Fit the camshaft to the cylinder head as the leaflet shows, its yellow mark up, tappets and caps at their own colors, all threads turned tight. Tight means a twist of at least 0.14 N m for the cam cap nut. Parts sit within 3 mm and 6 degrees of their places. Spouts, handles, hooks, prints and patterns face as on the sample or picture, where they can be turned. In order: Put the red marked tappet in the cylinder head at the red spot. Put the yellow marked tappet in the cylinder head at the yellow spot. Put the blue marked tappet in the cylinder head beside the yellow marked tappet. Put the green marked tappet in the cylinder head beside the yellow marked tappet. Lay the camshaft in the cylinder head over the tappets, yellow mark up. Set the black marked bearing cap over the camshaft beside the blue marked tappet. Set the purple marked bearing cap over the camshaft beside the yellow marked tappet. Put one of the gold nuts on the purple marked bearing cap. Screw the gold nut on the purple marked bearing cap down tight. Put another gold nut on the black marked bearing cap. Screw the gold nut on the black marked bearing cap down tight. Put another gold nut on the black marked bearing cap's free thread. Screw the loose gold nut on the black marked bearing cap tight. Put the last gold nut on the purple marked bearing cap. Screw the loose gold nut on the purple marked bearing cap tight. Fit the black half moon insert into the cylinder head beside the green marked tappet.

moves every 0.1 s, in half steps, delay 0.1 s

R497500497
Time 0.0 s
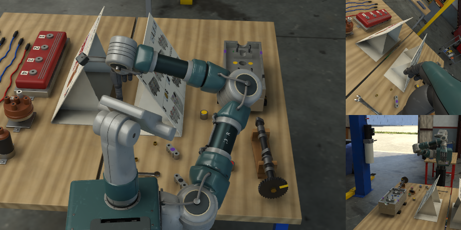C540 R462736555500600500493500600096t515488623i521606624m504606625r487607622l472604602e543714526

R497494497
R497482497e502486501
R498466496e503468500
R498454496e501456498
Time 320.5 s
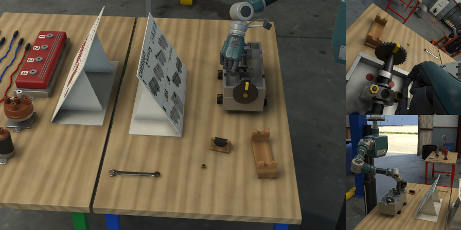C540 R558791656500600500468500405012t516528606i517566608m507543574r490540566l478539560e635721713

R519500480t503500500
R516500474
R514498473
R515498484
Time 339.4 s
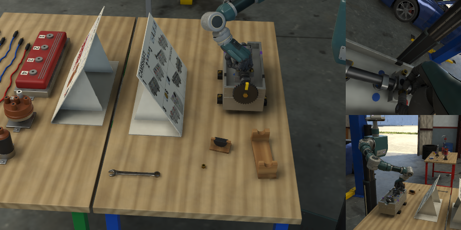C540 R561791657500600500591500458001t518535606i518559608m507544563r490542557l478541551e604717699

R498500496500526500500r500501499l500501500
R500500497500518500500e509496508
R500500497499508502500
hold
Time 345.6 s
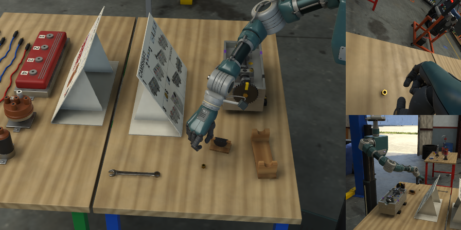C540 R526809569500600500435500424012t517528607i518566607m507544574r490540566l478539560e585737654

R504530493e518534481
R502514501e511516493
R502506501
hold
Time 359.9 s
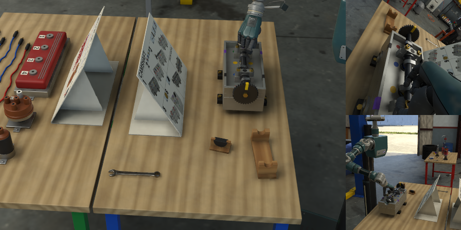C540 R577791690500600500463500407012t519528606i517566608m506543574r490540566l479539560e659714717

R529498562t499500500
R512500551
R490500518
R475498493
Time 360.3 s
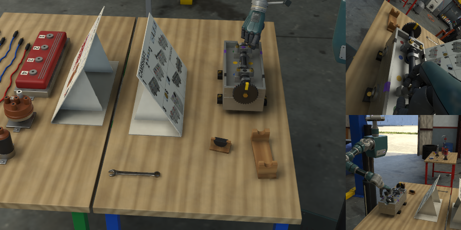C540 R580792700500600500463499407012t518528606i517566608m506543574r490540566l479539560e661713717

R476498488
R477498494i500501500
R478498505
R483498515
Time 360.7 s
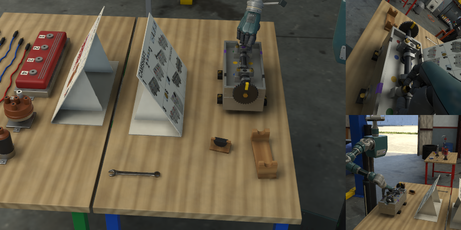C540 R575792698500600500463500407013t518528606i518567608m506543574r490540566l479539560e657715717

R489498520
R491498521i500498499
R485498509e483502499
R477498468e477502499
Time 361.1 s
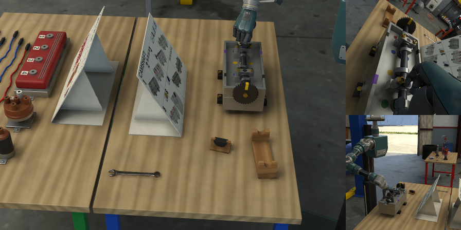C540 R572791703500600500463500407012t518527606i518566607m506543574r490540566l479539560e654715717

R472498433e478506498
R490498443e496502499
R513498475
R526500500
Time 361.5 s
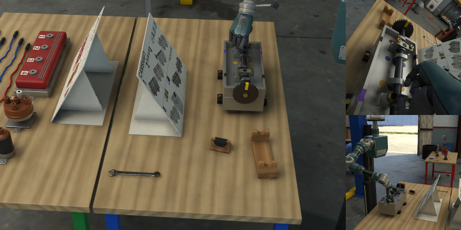C540 R570791693500600500463500407012t518528606i518566607m506543574r490540566l479539560e653715717

R525500507
R526500500
R526500490
R520500482t503501500
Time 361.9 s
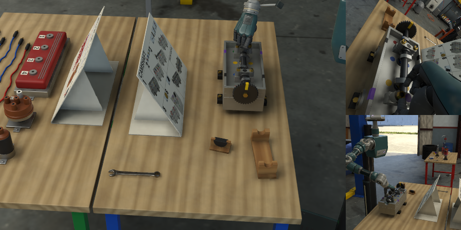C540 R574791694500600500463500407013t516527607i518566607m506543574r490540566l479539560e657714717

R513498475
R511498473
R517500483
R527500524
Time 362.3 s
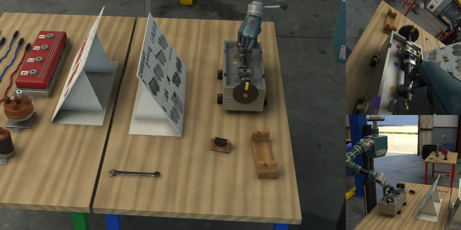C540 R577791690500600500463500407012t518528607i518566607m506543574r490540566l479539560e659713717

R530498561t499500500
R511498553
R488500518
R475500493
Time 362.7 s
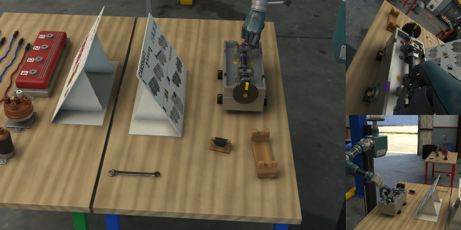C540 R580791700500600500463499407012t518528607i518566607m506543574r490540566l479539560e661713717

R479498488
R478496495
R476498504i499501501
R481498513
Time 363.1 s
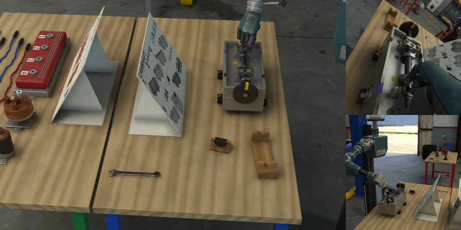C540 R575791698500600500463500407013t518528607i517567608m506543574r490540566l479539560e657714717

R489498520
R491498521i500498500
R487498507
R477498468e477502499
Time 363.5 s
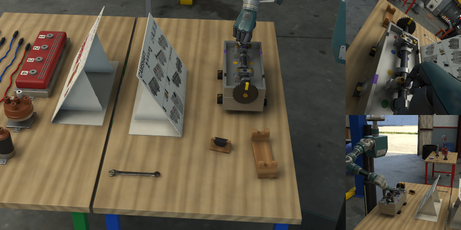C540 R572791703500600500463500407012t518528607i517566608m506543574r490540566l479539560e654715717

R472498433
R490498443
R513500475
R526500500
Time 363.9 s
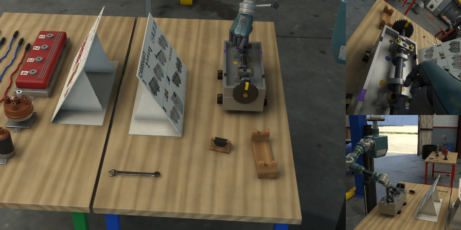C540 R570791693500600500463500407012t517528606i517566608m506543574r490540566l479539560e653715717

R525500507
R526500500
R523498491
R518498481t503501500
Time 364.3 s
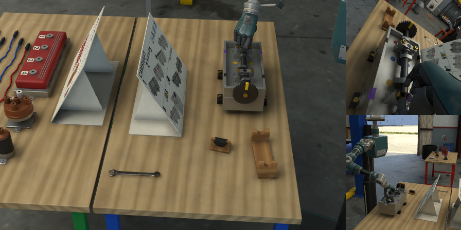C540 R574791694500600500463500407013t516526607i517566608m506543574r490540566l479539560e657714717

R513498475t503502499
R511500473
R517500483
R527500524t499501499
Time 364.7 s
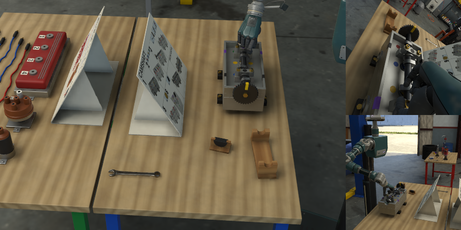C540 R577791690500600500463500407012t519528606i517566608m506543574r490540566l479539560e659713717

R530498561t499500500
R511498553
R489498520
R475498493t499500500
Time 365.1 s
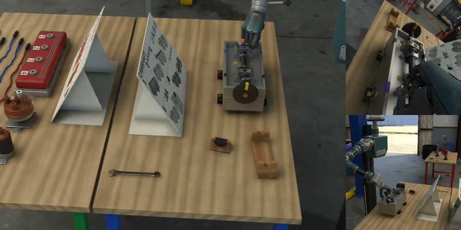C540 R580791700500600500463499407012t518528606i517566608m506543574r490540566l479539560e661713717

R479498488
R485498490i500501500
hold
R497498500
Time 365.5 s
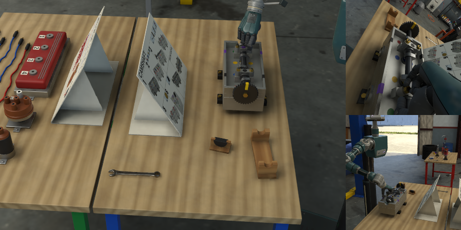C540 R577792698500600500463500407012t517528606i518566608m506543574r490540566l479539560e658714717

hold
hold
R493498502i499499499
R485498506
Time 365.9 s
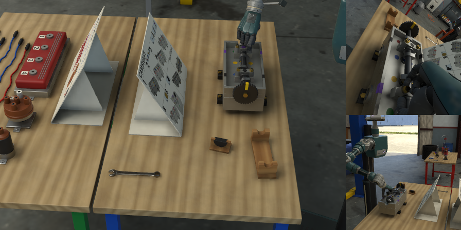C540 R576792698500600500463500407012t517528606i518567608m506543574r490540566l479539560e658714717

R484498513
R489498517
R490498518i500497499
R489498514
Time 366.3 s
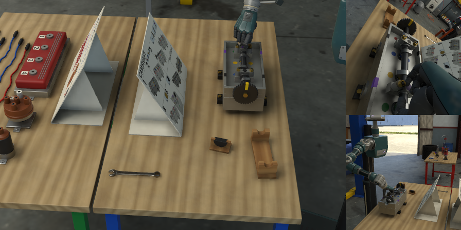C540 R573791702500600500463500407012t517528606i517567607m506543574r490540566l479539560e655715717

R478498479i500499500e477502499
R469498436
R484498438
R510500469
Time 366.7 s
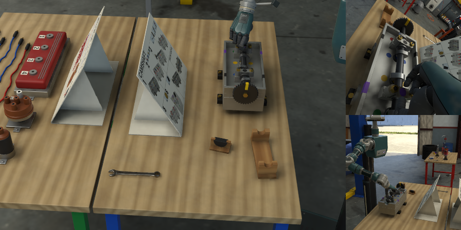C540 R568791694500600500463500407011t517528606i517566607m506543574r490540566l479539560e651716717

R525500497
R526500506
R524500502
R526500493t503499501
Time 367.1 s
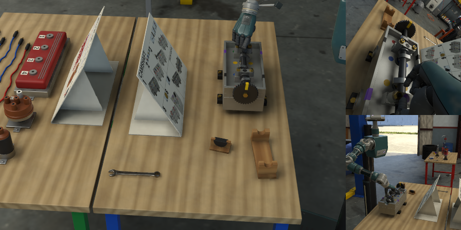C540 R572791695499600500463500407011t514528606i517566607m506543574r490540566l479539560e655715717

R522498482t505499501
R516498474t505500500
R513498472
R515500479
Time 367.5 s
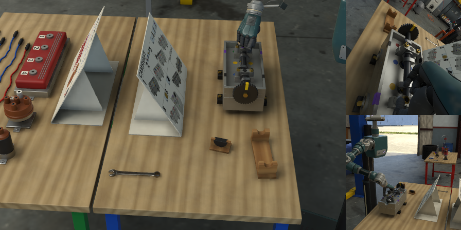C540 R576791691500600500463500407013t519527607i517566607m506543574r490540566l479539560e658714717

R523500516t500501499
R530500558t499501499
R516498557t498500500
R493498525
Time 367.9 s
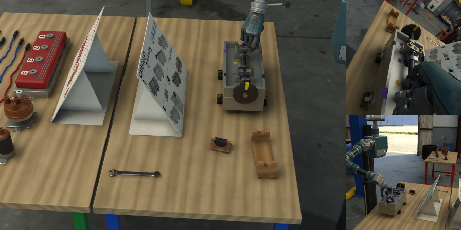C540 R581791699500600500463500407012t518528606i517566607m506543574r490540566l479539560e662712717

R478498495
R477498487
R478498492
R473498501i499503502
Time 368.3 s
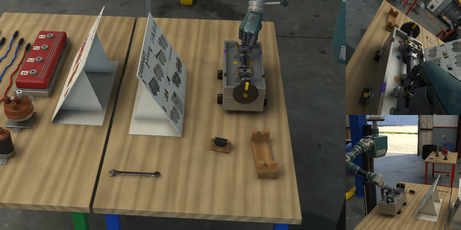C540 R578792698501600500464500407011t517528606i518563606m506543574r490540566l479539560e659714717

R473496514
R473496524i498504503
R473500530
R481500520i499498499e482498500
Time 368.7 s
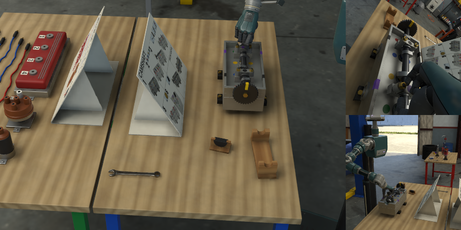C540 R573791701500600500463500407013t517527607i517568609m506543574r490540566l479539560e655715717

R488498496i500499500
R492498468i499499500
R509500461i500499499
R525500469i500499499
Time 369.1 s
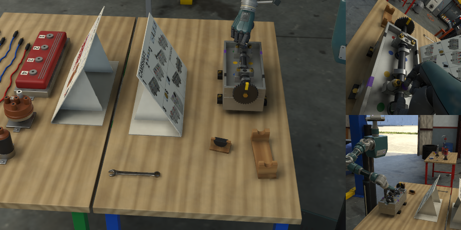C540 R572791698500600500463500407013t517527607i517567608m506543574r490540566l479539560e654715717

R525498485
R513498493
hold
hold
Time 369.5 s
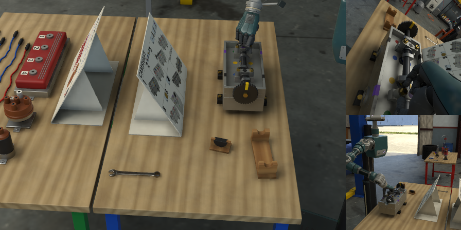C540 R575791697500600500463500407012t517527607i517567608m506543574r490540566l479539560e657714717

hold
hold
R516498490
R530498488
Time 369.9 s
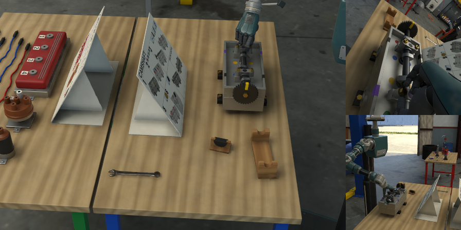C540 R576791696500600500463500407012t517527607i517567608m506543574r490540566l479539560e658714717

R535498505
R527498524
R505498522
R485498506
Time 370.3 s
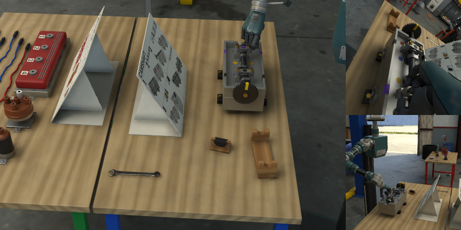C540 R581791699500600500463500407012t517527607i517567608m506543574r490540566l479539560e662712717

R475498493
R478500489
R477498497
R472496506
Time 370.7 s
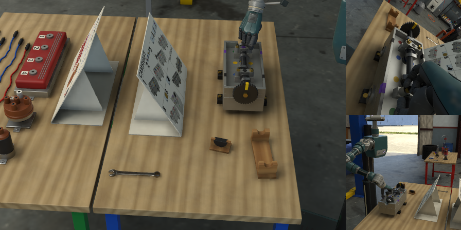C540 R578792698500600499464500407012t517527607i518565607m506543574r490540566l479539560e658714717

R473496517
R485500521i500499500
R491500521
R488496506i500499500
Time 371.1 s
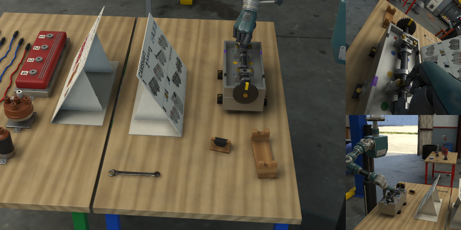C540 R573792702500600500463500407013t517527607i517567608m506543574r490540566l479539560e655715717

R478496467
R472498433e476504498
R489500444
R512498476
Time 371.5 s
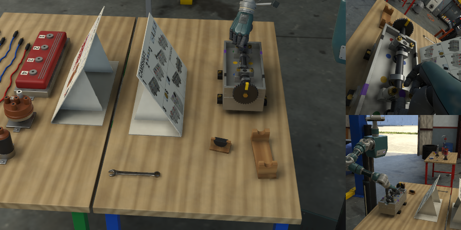C540 R568791693500600500463500407012t517527607i517566608m506543574r490540566l479539560e651716717

R526500500
R526500506
R526500500
R526500490t504500500
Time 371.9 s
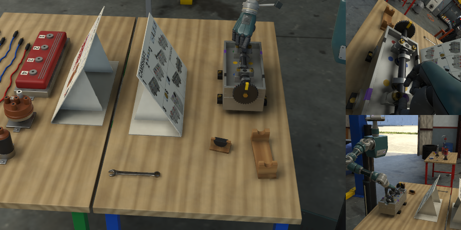C540 R572791695499600500463500407012t514527606i517566608m506543574r490540566l479539560e655714717

R522500479
R516502471t505501500
R513500472t503502499
R515500481
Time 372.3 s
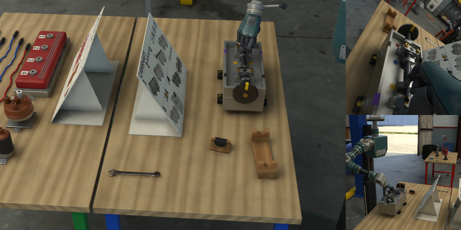C540 R576791691500600500463500407013t519527607i517566608m506543574r490540566l479539560e658714717

R527500524t500501499
R530500561t498500500
R511498553
R488498518
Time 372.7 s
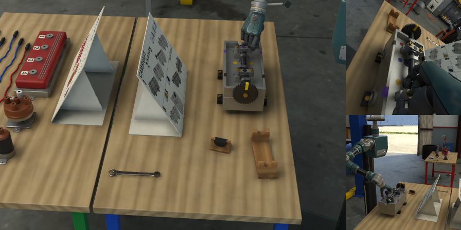C540 R581791699500600500463500407012t518528606i517566608m506543574r490540566l479539560e662712717

R478498492
R479498488
R475496495
R471496504
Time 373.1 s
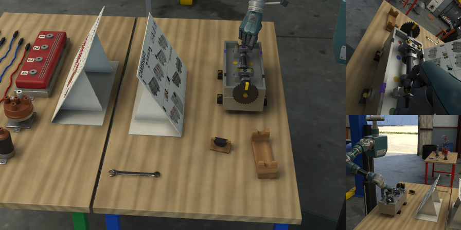C540 R578791698501600499464500407011t517528607i518564607m506543574r490540566l479539560e658714717

R473496517i499502501
R485500521
R489500520
R490498510
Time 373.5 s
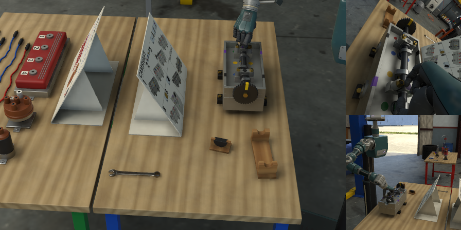C540 R573791702500600500463500407012t517528607i517567608m506543574r490540566l479539560e655715717

R487496487
R491498467e492498501
R509498464
R527498473
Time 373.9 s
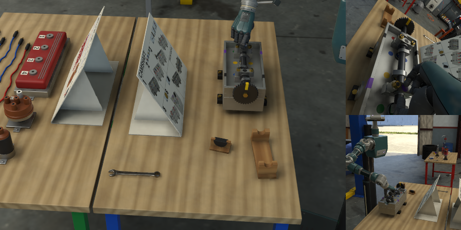C540 R571791698500600500463500407012t517528607i517567608m506543574r490540566l479539560e654715717

R525500485
hold
hold
R500498497
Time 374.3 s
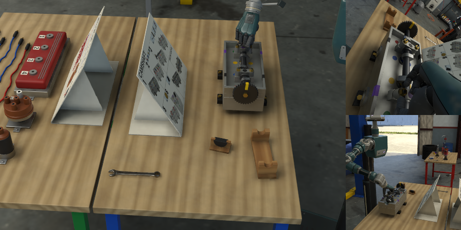C540 R575791696500600500463500407012t517528607i517567608m506543574r490540566l479539560e657714717

R501498496500494500500
R503496497500468500500
R501496496500436500500
R500498497501412498500
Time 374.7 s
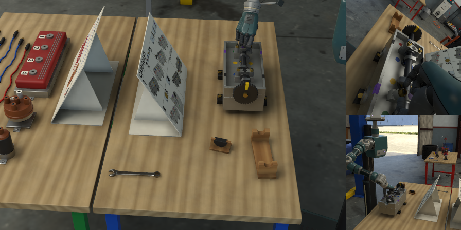C540 R575791696499600500485500401012t517528607i517567608m506543574r490540566l479539560e652716717

R499500494501402498500e415512487
R501500496501406498500
R503500497501418498500
R505500497501450498500
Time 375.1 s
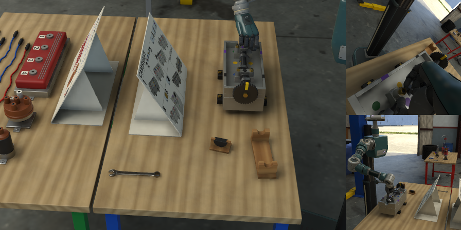C540 R575791696500600500549500413012t517528607i517567608m506543574r490540566l479539560e636718714

R503498497500482500500
hold
Rt500503500i500497500
Rt500505500i501494500
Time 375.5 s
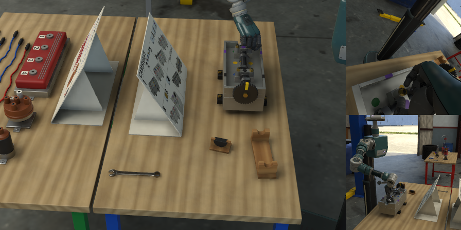C540 R575791696500600500556500417011t517528607i517566608m506543574r490540566l479539560e635718714

hold
Ri501494500
Ri500494500
Rt500501500i500494500
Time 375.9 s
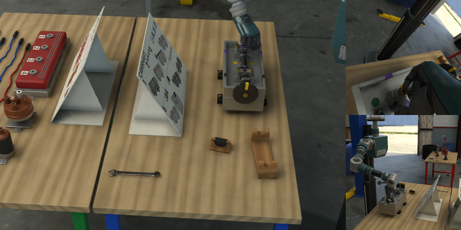C540 R575791696500600500556500417003t517533607i518559609m506543574r490540566l479539560e635718714

Rt500502500i500500499
hold
Rt501505496i502492495m500500499r500500498l500500499
Rt502512493i503484492m500500497r500500497l500500497
R503498497500502500500t502517490i504479488
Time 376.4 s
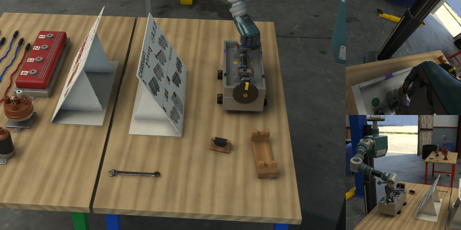C540 R575791696500600500556500417001t518535606i519558608m506543573r490540565l479539559e635718714

R501498498500520500500m500500497r500500497l501500497
R500500500500540500500t502518490i504480487m500500497r500500497l501501498
R500500500500548500500t502518489m500500497l501501498
R500500500502548501500m500500497r500500497l500500498
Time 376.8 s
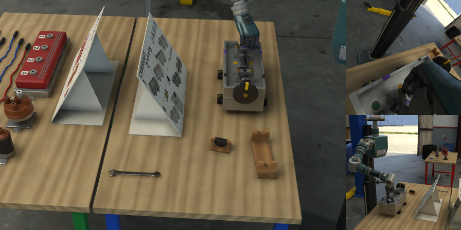C540 R575791696500600500536500407001t518534606i518558609m506543569r490540561l479540555e639718715

R500500500502544501500m500500497l500500498
R500500500500542500500e531490507
R501500498500538500500m500500497r500501497l500501498
R501500498500534500500
